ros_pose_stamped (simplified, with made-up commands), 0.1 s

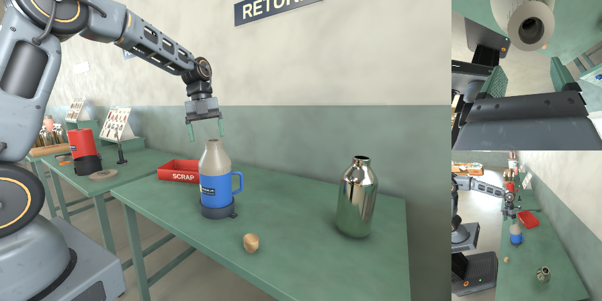R 496 -85 285, -11 -21 -97, 61 -78 11, 79. Camera 21 -468 399, 80 54 -26, 55 -84 -4
pose: {position: {x: 0.4957, y: -0.0853, z: 0.2855}, orientation: {x: 0.940, y: 0.318, z: -0.085, w: 0.085}}
gripper: {position: 0.0793}

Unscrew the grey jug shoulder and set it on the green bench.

pose: {position: {x: 0.5313, y: -0.0727, z: 0.2906}, orientation: {x: 0.984, y: 0.175, z: -0.023, w: 0.024}}
